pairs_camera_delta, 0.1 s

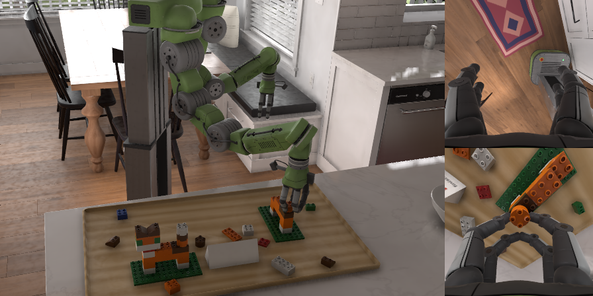R 220 184 1563, -3 89 45, 53 -37 76, 24, tips 19 -18 146, 18 22 146, -18 6 141, -18 -4 141. L 202 -179 2352, -3 89 46, -20 44 -87, 126, tips 18 74 147, 18 -74 147, -18 -74 147, -18 74 147. Base. Camera 982, 3 -89 -46

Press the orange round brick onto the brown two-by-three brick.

R: position x=-1 y=+9 z=+6 rotation rx=+0.0 ry=+0.0 rz=+0.1 grip=-15 thumb thumb_x=+0 thumb_y=+35 thumb_z=-20 index index_x=+0 index_y=-50 index_z=-33 middle middle_x=+0 middle_y=-33 middle_z=-24 ring ring_x=+0 ring_y=+32 ring_z=-24 | L: position x=+0 y=+0 z=+0 rotation rx=-0.1 ry=+0.0 rz=+0.0
